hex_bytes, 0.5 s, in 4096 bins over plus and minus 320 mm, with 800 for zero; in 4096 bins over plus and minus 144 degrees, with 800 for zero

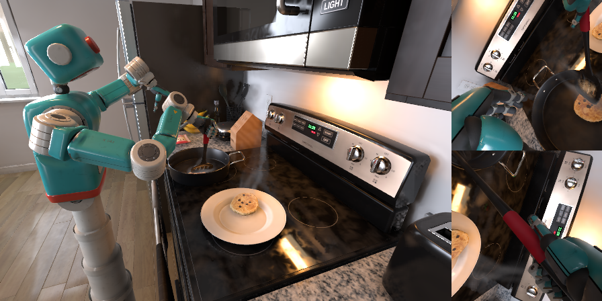R -39 255 660, 50 72 -48, 63 9 77, 0, tips 44 64 51, 13 27 44, 4 25 42, -6 24 38, -16 24 36. L -220 187 805, 0 100 0, -94 0 -33, 63, tips 10 8 81, 14 -69 82, 3 -70 83, -8 -70 80, -19 -69 68. Camera 486, 0 40 92, 100 0 0

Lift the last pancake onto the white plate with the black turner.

8CE80A8E57D4863821FFF80080080080580180180281A8157EC81480B80080080080B8047FE800800800000800800800800800800800800800800800800800800800
